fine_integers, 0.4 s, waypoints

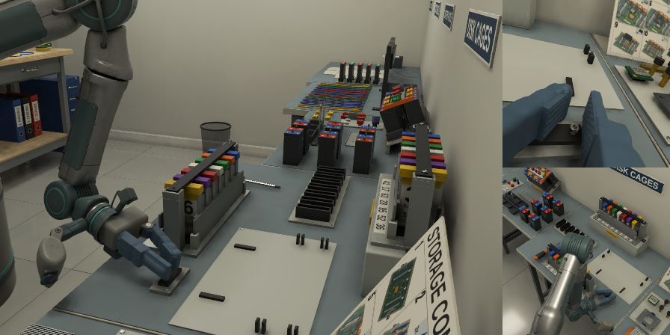R 496 182 894, 96 -1 -28, -1 -100 1, 16. Base. Camera 1000 -356 1343, -50 80 -34, 84 54 2
49567,18216,89408,25054,-84,18766,1643,0,0,0

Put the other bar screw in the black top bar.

49555,18347,88551,25071,-77,18736,843,-2,-3,0
